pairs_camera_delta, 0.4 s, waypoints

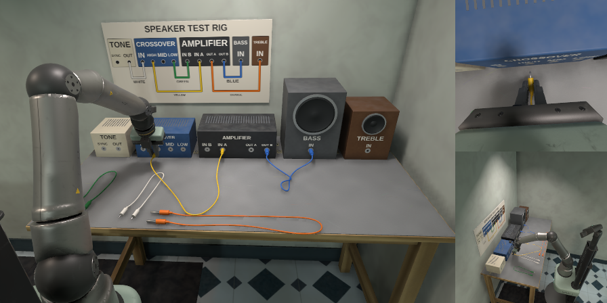R -277 6 1180, 5 65 76, 100 1 -7, 11. Base. Camera 1431, -3 -87 -49

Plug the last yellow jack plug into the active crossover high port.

position x=+1 y=-5 z=+8 grip=-11 | base forward=+0 left=+0 turn_left=+0.0
